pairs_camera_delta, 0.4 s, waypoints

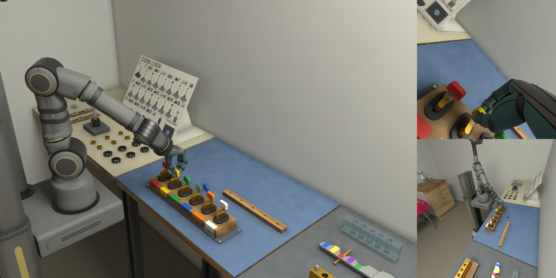R -108 103 1369, 1 88 48, 75 -32 58, 2, tips 14 32 104, 16 47 105, 3 46 105. Base. Camera 823, 1 -88 -47

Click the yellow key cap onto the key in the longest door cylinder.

position x=+0 y=+0 z=+0 rotation rx=-0.1 ry=-0.1 rz=+0.1 grip=+3 thumb thumb_x=+0 thumb_y=-1 thumb_z=+0 index index_x=+0 index_y=+1 index_z=+0 middle middle_x=+0 middle_y=+2 middle_z=+0
